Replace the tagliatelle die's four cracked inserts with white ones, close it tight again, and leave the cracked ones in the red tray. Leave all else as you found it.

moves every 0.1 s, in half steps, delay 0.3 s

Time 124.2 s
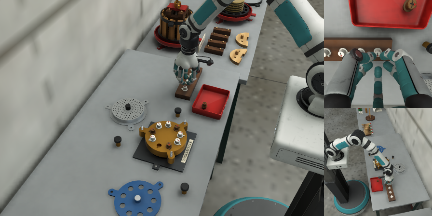C543 R532729538500600500404500471024t500480647i519494647m512516647r489516646l481494647e577589489

R503538501t500502500i498501500m499499500r500499500l502501500
R504534498t500505500i495502500m497496500r502496500l505502500
R502524499l505502500
R502512499t500505500i495502500m497496500r503496500l506502500
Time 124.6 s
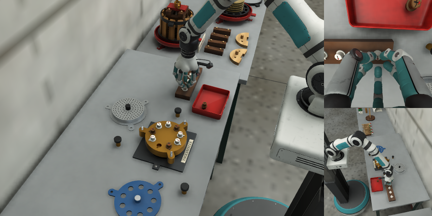C543 R532735538500600500404500471024t500480647i519494647m512516647r489516646l481494647e575594491

R502502499500498500500t500504500i496501500m497496500r503496500
Rt500503498i495501497m497496497r502497498l505502497
Rt500507495i489503492m493490492r507491493l511504492
Rt500512492i483505488m490486488r510486488l517505488
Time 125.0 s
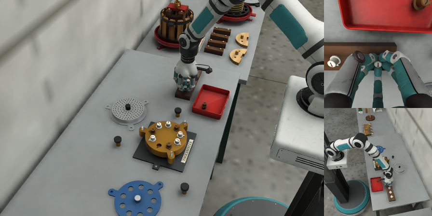C543 R532740538500600500404500471015t500485647i515495647m509513647r491513647l486495647e574596492

Rm490486489
R502496499r510487491l516505490
R502484499m490487490
R502468499i484506490
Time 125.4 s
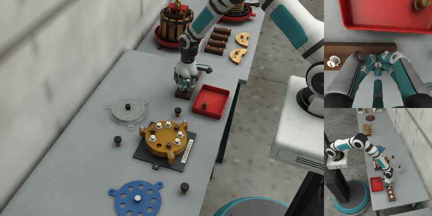C543 R532740538500600500405500470012t500487646i513496646m508511646r492511645l487496646e574596492

R502452499
R500438496
R496418484500490500500
R491408466500480500500
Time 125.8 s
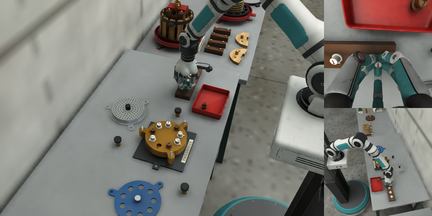C543 R532736538500600500405500470012t500487646i513496646m508511646r492511646l487496646e576592490

R483420437500466500500
R473442408500454500500
R465468390499448498500
R463488382499446498500
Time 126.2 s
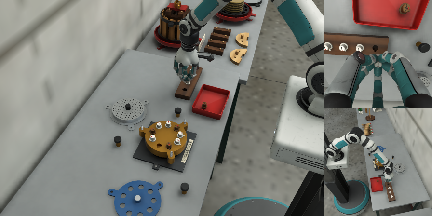C543 R530718533499600501408500461012t500487646i513496646m508511646r492511646l487496646e580580481

R464498379498446501500
R465498381498446501500
R465498381498446501500
R465498381498446501500
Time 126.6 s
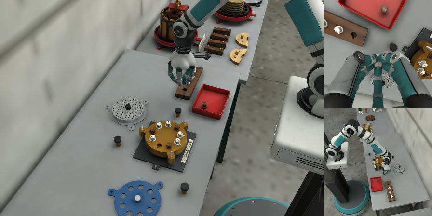C543 R522713509500600501430501428012t500487646i513496646m508511646r492511646l487496646e578574468

R465498381498448501500
R465500381500448500500
R465500381500446500500
R466502382497448499500
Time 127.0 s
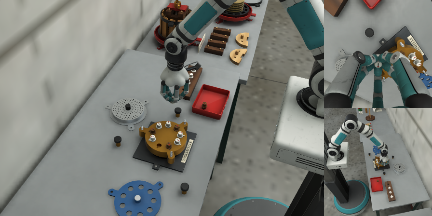C543 R514713484500600500464500407012t500487646i513496646m508511646r492511646l487496646e574572456

R468512395497458499500
R473524413498470501500
R485540445498484501500
R496550475498494501500
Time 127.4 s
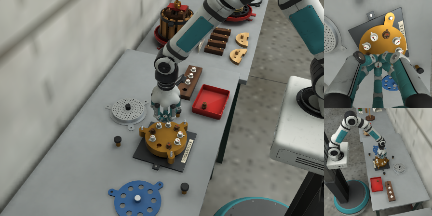C543 R506714458501600500502500400012t500487646i513496646m508511646r492511646l487496646e569573445

R500546496
R503534501
R503516501
R503504501
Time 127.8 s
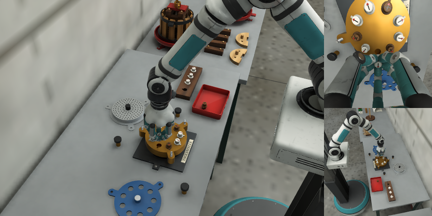C543 R503723447501600500513500401012t500487646i513496646m508511646r492511646l487496646e562579442

hold
hold
hold
hold
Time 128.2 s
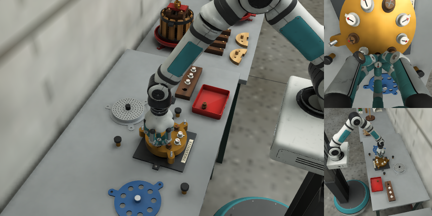C543 R503726447500600500513500401012t500487646i513496646m508511646r492511646l487496646e561580442

R504496503
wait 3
R501500502
R501502502500498500500
R502506504
R504508503
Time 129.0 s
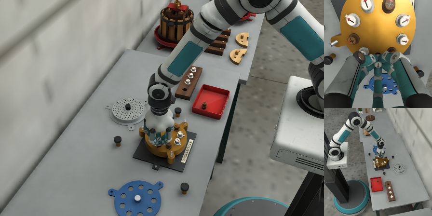C543 R503726448500600500513500401012t500487646i513496646m508511646r492511646l487496646e561580442

R503510501
R503510501
R503510501
R503510501
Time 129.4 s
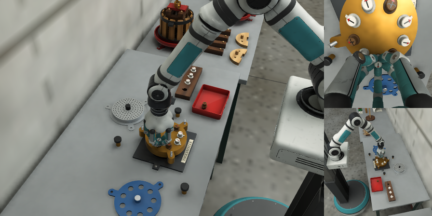C543 R503728448500600500513500401012t500487646i513496646m508511646r492511646l487496646e560581442

R503508501
R503508501
R503508501
hold
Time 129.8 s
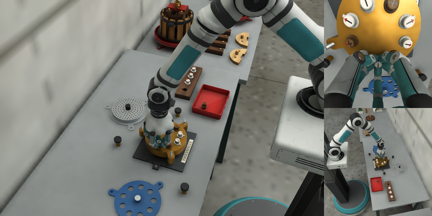C543 R503731448500600500513500401012t500487646i513496646m508511646r492511646l487496646e559583442

R501498502
R503498501
hold
hold
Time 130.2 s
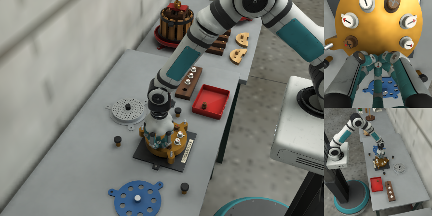C543 R503731448500600500513500401012t500487646i513496646m508511646r492511645l487496646e558583442

hold
Ri484505490m491486490r511488490l515505490
Ri485505491m491487491r510488491l514505491
Rt500505497i492502496m496494496r505494496l507502496
R503500501500498500500t500499500i500501500m499500500r499500500l500499500
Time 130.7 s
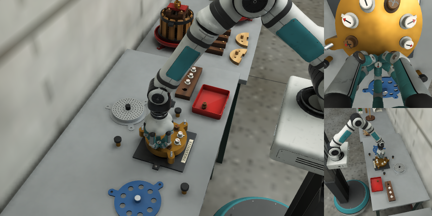C543 R503731448500600500513500401012t500487646i513496646m509511646r492511646l487496646e559583442

Ri501500500m500501500l499500500
Rm500501500r499501500l499500500
Rt500500499i501500499m500501499
Rt500499499i501500499m501501499r499502500l499500499
